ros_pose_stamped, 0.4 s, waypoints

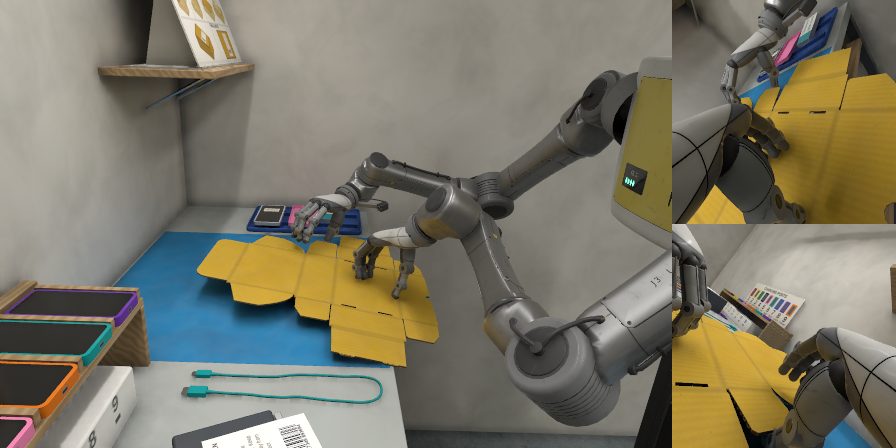R 674 -297 893, 38 49 -78, 48 62 62, 68, tips 12 8 134, 25 92 135, 6 93 135, -11 93 131. L 526 -160 868, 19 0 -98, -68 72 -13, 66, tips 12 -9 134, 25 -92 136, 6 -91 135, -11 -93 131. Base. Camera 633 731 1316, -1 -94 -34, -100 0 3
right_pose: {position: {x: 0.6736, y: -0.2970, z: 0.8926}, orientation: {x: 0.305, y: 0.894, z: 0.310, w: 0.107}}
right_gripper: {position: 0.0684}
right_thumb: {thumb_x: 0.0115, thumb_y: 0.0075, thumb_z: 0.1339}
right_index: {index_x: 0.0247, index_y: 0.0916, index_z: 0.1353}
right_middle: {middle_x: 0.0064, middle_y: 0.0926, middle_z: 0.1353}
right_ring: {ring_x: -0.0112, ring_y: 0.0928, ring_z: 0.1313}
left_pose: {position: {x: 0.5256, y: -0.1604, z: 0.8681}, orientation: {x: -0.370, y: 0.924, z: -0.036, w: 0.086}}
left_gripper: {position: 0.0665}
left_thumb: {thumb_x: 0.0117, thumb_y: -0.0088, thumb_z: 0.1340}
left_index: {index_x: 0.0246, index_y: -0.0919, index_z: 0.1355}
left_middle: {middle_x: 0.0060, middle_y: -0.0911, middle_z: 0.1351}
left_ring: {ring_x: -0.0112, ring_y: -0.0929, ring_z: 0.1313}
base: {forward: 0.0000, left: 0.0000, turn_left: 0.000}

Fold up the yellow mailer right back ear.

right_pose: {position: {x: 0.6714, y: -0.2887, z: 0.9064}, orientation: {x: 0.306, y: 0.893, z: 0.311, w: 0.107}}
right_gripper: {position: 0.0657}
right_thumb: {thumb_x: 0.0117, thumb_y: 0.0099, thumb_z: 0.1341}
right_index: {index_x: 0.0254, index_y: 0.0918, index_z: 0.1353}
right_middle: {middle_x: 0.0064, middle_y: 0.0924, middle_z: 0.1350}
right_ring: {ring_x: -0.0112, ring_y: 0.0924, ring_z: 0.1313}
left_pose: {position: {x: 0.5292, y: -0.1597, z: 0.8642}, orientation: {x: -0.369, y: 0.930, z: 0.000, w: 0.003}}
left_gripper: {position: 0.0664}
left_thumb: {thumb_x: 0.0118, thumb_y: -0.0101, thumb_z: 0.1341}
left_index: {index_x: 0.0247, index_y: -0.0922, index_z: 0.1355}
left_middle: {middle_x: 0.0071, middle_y: -0.0935, middle_z: 0.1361}
left_ring: {ring_x: -0.0112, ring_y: -0.0933, ring_z: 0.1313}
base: {forward: 0.0000, left: 0.0000, turn_left: 0.001}
